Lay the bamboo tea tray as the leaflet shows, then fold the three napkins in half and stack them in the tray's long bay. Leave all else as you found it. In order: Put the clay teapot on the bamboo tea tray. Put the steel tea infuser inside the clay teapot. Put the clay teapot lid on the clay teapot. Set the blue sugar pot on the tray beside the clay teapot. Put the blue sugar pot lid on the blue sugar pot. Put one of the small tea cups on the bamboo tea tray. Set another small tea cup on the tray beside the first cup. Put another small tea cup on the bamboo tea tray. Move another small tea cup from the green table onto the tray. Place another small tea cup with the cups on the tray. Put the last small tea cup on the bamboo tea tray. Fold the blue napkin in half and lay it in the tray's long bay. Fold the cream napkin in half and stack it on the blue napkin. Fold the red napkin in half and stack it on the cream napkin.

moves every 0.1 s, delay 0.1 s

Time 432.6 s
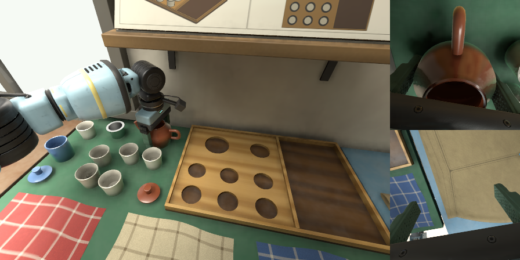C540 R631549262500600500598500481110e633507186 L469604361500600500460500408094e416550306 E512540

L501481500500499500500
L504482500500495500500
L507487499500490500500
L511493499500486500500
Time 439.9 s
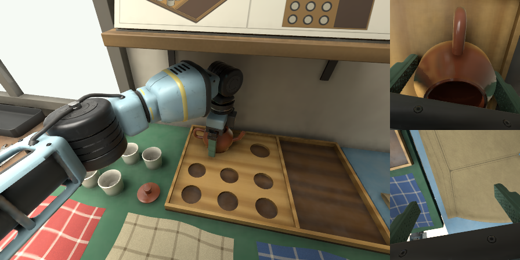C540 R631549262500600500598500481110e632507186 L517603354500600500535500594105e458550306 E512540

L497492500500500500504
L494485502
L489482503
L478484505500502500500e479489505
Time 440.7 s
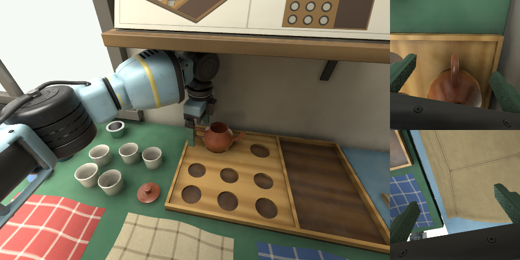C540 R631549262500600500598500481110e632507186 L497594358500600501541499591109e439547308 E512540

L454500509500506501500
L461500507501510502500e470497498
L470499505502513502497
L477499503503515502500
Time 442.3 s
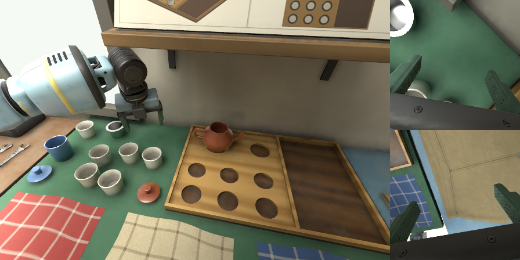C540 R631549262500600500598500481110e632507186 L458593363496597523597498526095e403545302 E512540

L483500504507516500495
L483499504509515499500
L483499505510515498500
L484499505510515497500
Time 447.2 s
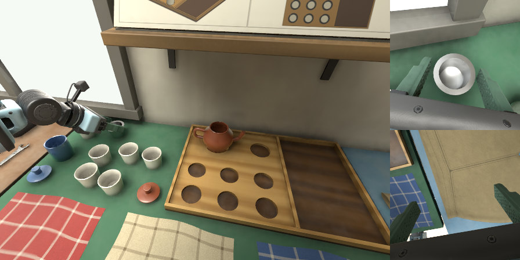C540 R631548262500600500598500481110e632507186 L432597370542570557580500440069e369553273 E512540

hold
L500500500500500500497
hold
L500500500500500500497
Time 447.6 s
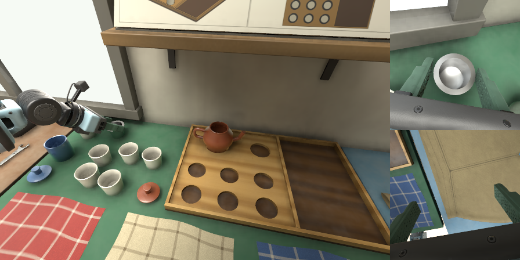C540 R631548262500600500598500481110e632507186 L432597370542570557580500440063e369553273 E512540

hold
L500500500500500500497
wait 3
L500496500
L501491500
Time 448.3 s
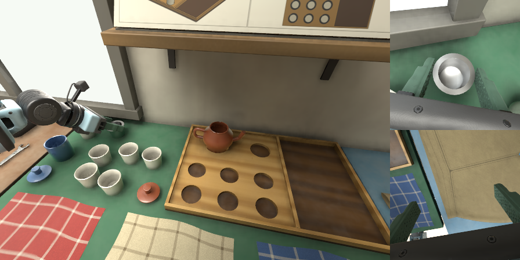C540 R631548262500600500598500481110e632507186 L432597370542570557580500440059e368552273 E512540

L503483499
L505478499
L512477498
L522478496e505492507
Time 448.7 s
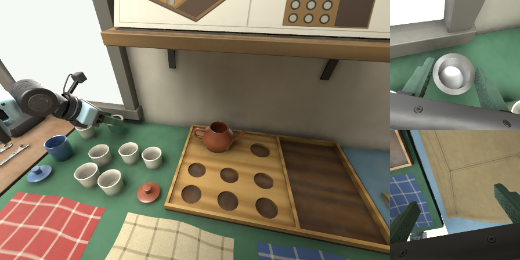C540 R631548262500600500598500481110e632507186 L434589369542570557580500440059e369551274 E512540

L531480494e509492512
L537482493e511494514
L541484492
L542483493
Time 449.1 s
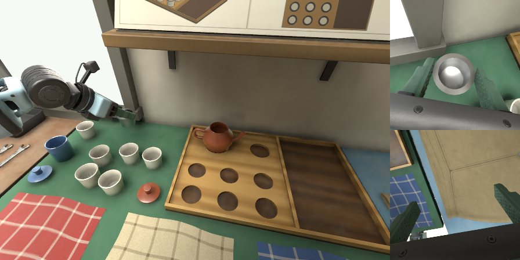C540 R631549262500600500598500481110e633507186 L450581367542570557580500441059e374549280 E512540

L541484493
L542484492
L543488492e523493521
L543492492
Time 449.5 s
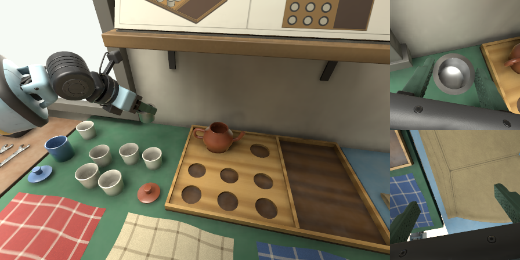C540 R631549262500600500598500481110e633507186 L465575364542570557581500441059e380548287 E512540

L543496492499501500500
L544499492
L545500492500500500500
L545500492e533497518
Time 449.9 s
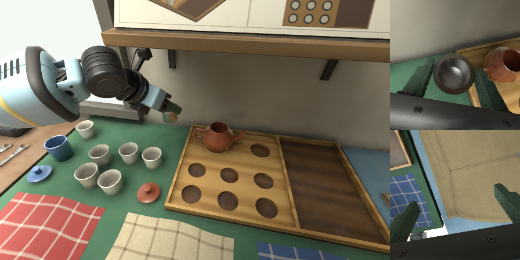C540 R631548262500600500598499481110e632507186 L486573361542571557580500440059e395546297 E512540

L544500492e535496517
L543500493e534497515
L543501492
L541499493
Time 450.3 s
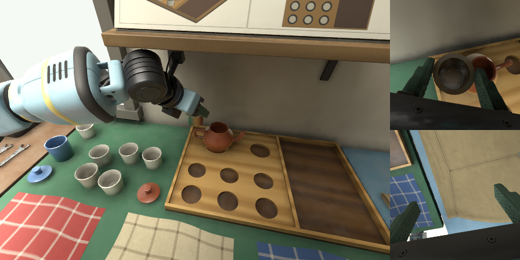C540 R631549262500600500598500481110e632507186 L505574358542571557580500441059e410545304 E512540

L535501493
L528502494
L518501496
L510501498
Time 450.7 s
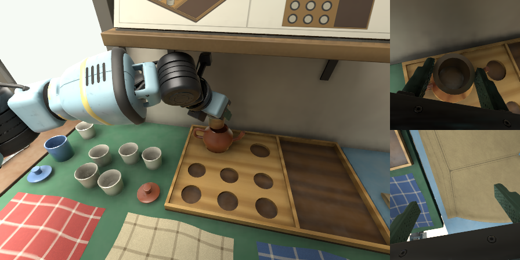C540 R631549262500600500598500481110e632507186 L518574355542571557580500441059e420545307 E512540

hold
L501500500
L500500500
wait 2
L499502500
L499504500
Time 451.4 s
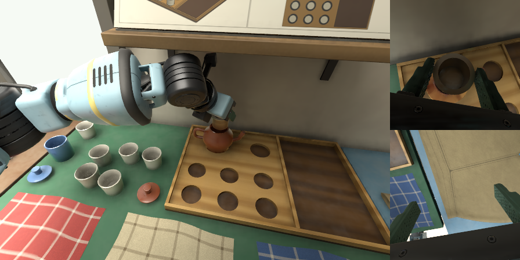C540 R631549262500600500598500481110e632507186 L519574355542570557580500440059e421545307 E512540

L499508500e500500500
L499513500
L499515500
L500516500
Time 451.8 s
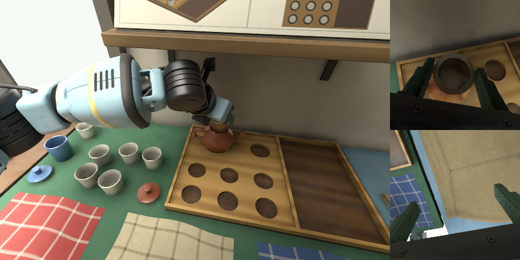C540 R631549262500600500598500481110e632507186 L518579355542570557580500441059e421547307 E512540

L500514500
L500512500
L500509500
L500505500
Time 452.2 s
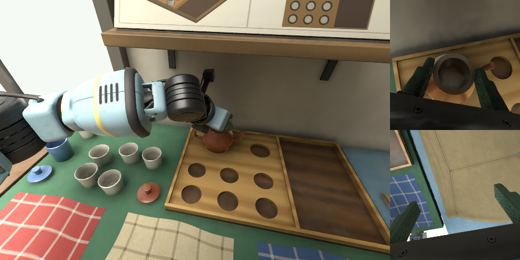C540 R631549262500600500598500481110e632507186 L518584355542570557580500440059e421550307 E512540

L500502500
hold
hold
hold
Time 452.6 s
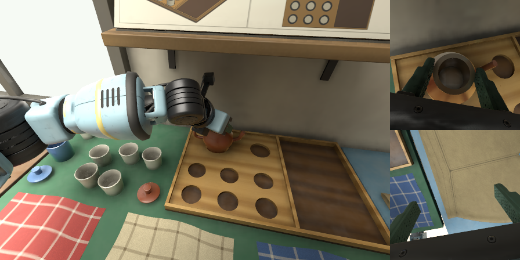C540 R631549262500600500598500481110e632507186 L518585355542570557580500440059e421551307 E512540

L500501500
L500502500
hold
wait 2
L501500500500500500518
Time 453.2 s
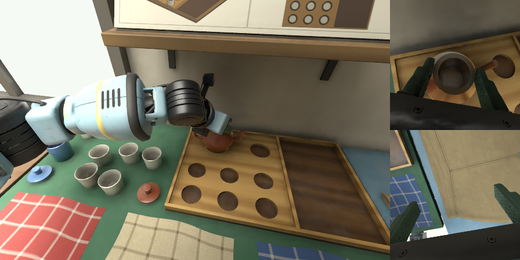C540 R631549262500600500598500481110e632507186 L518586355542570557580500440059e421551307 E512540

hold
hold
hold
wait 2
L498498497
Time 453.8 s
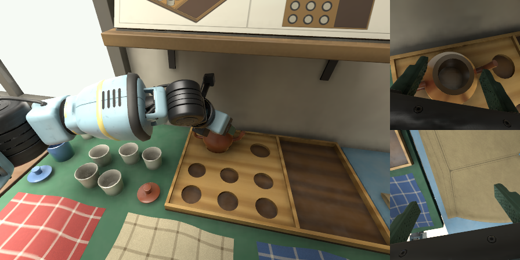C540 R631549262500600500598500481110e632507186 L518586355542570557580500440077e421551307 E512540

L495495494
L490491489500501500500
L486490484500502500497
L479492479500506500500e473493493
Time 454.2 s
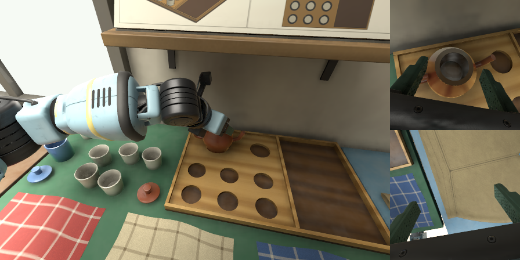C540 R631549262500600500598500481110e632507186 L515583352543570557580500440077e418550306 E512540

L473495476500511500497
L468499474500515500500
L465503472499517500497
L465504471499517500500
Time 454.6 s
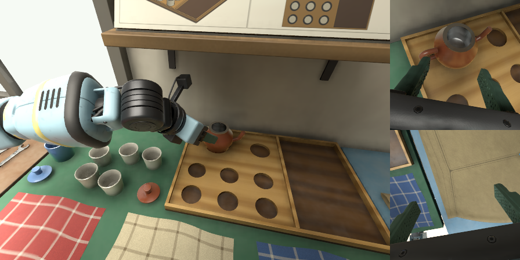C540 R631549262500600500598500481110e632507186 L502582339553570547566500425068e398549299 E512540

L465505471500517500497
L467508471500518500500e460498471
L468510471500518500497
L470510472500517500500
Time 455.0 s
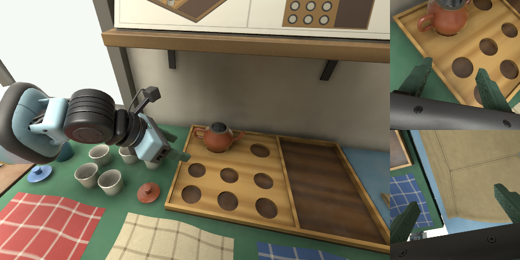C540 R631549262500600500598500481110e632507186 L488585327563570532545500411062e380549287 E512540

L470511472500517500497
L471511473500517500500
L473512474499516500497
L480514481500512500500
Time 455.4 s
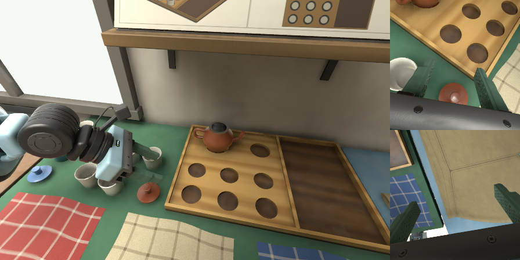C540 R631549262500600500598500481110e632507186 L477589316569570518524501403056e370550276 E512540

L487516488500508500497
L494514494
L498510498500501501497
L500505500500500501500
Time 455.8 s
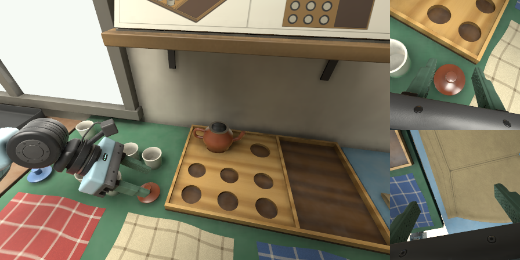C540 R631549262500600500598500481110e632507186 L472595311570570511515500401050e366551270 E512540

L500501500500500500497
hold
L500500500
L500501500
L500503500
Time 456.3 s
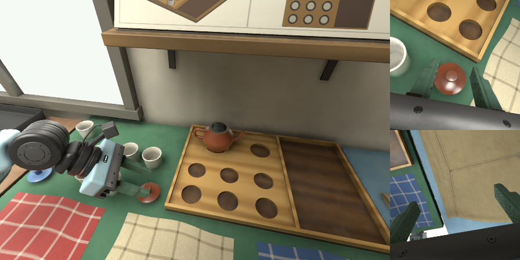C540 R631549262500600500598500481110e632507186 L472595311570571511514501401047e366552270 E512540

L500506500
L501511501
L501514501
L501513501
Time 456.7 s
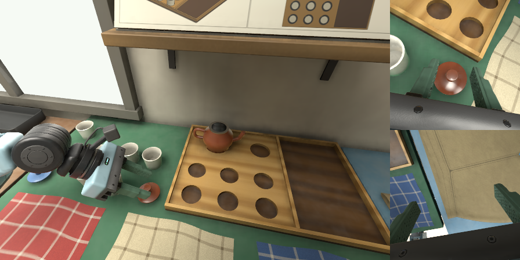C540 R631549262500600500598500481110e632507186 L472599312570571511514501401047e366553270 E512540

L500508501
L500504500
L500502500
hold
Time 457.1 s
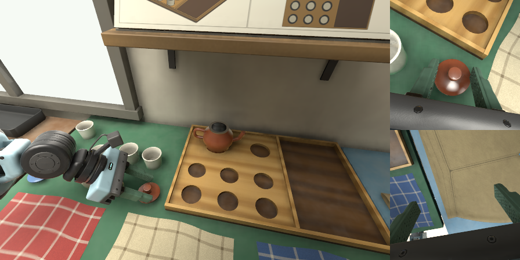C540 R631549262500600500598500481110e632507186 L472602312570571511514501401047e367554270 E512540

hold
L500500500500500500497
hold
L500500500500500500497
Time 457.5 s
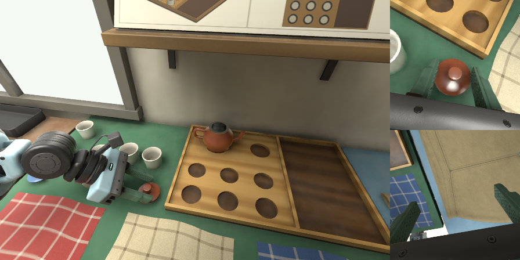C540 R631549262500600500598500481110e632507186 L472602312570571511514501401044e367554270 E512540

hold
L500500500500500500497
hold
L500500500500500500497
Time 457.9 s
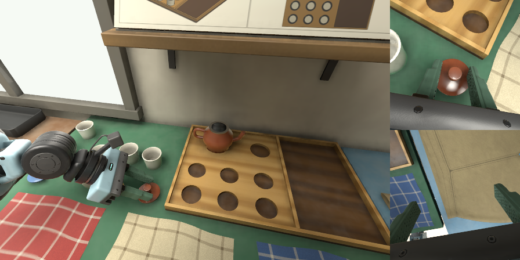C540 R631549262500600500598500481110e632507186 L472602312570571511514501401038e367554270 E512540

hold
L500500500500500500497
hold
L500500500500500500497
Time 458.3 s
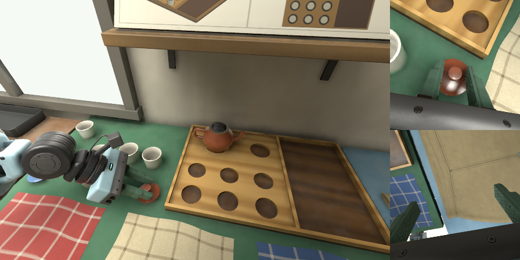C540 R631549262500600500598500481110e632507186 L472602312570571511514501401032e367554270 E512540

hold
L500500500500500500497
hold
L500500500500500500497
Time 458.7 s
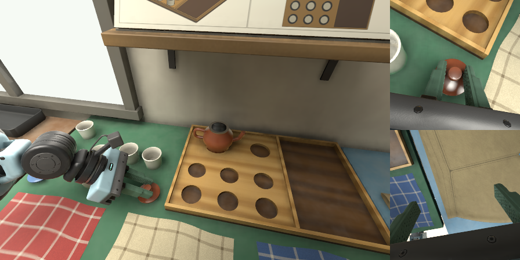C540 R631549262500600500598500481110e632507186 L472602312570571511514501401026e367554270 E512540

hold
L500500500500500500497
hold
L500500500500500500497
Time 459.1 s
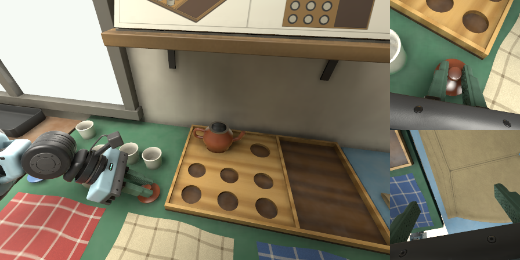C540 R631549262500600500598500481110e632507186 L472602312570571511514501401019e367554270 E512540

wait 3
L500496500
L501491500e500494501
L502485501
L503480503500499500500
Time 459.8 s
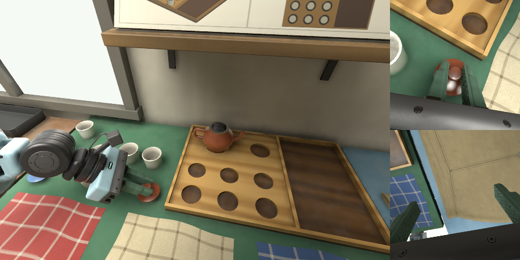C540 R631549262500600500598500481110e632507186 L472601312570571511514501401019e367553271 E512540

L507477507499496500500
L513477512499493500500
L520479518500490500500
L524481523500486500500
